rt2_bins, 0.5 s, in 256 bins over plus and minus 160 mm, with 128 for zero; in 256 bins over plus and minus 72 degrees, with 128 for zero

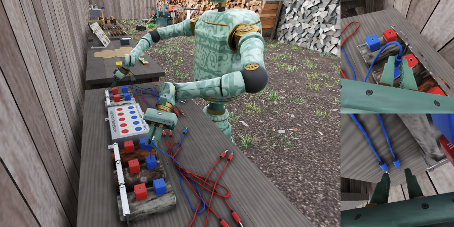R 623 -295 63, 58 -17 -80, 44 89 13, 30. L 561 467 145, 55 61 -57, 74 -67 0, 12. Base. Camera 675 979 578, -29 -81 -51, -94 33 0

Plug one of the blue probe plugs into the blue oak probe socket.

0 128 128 128 128 128 128 185 127 128 113 128 128 128 255 128 128 128
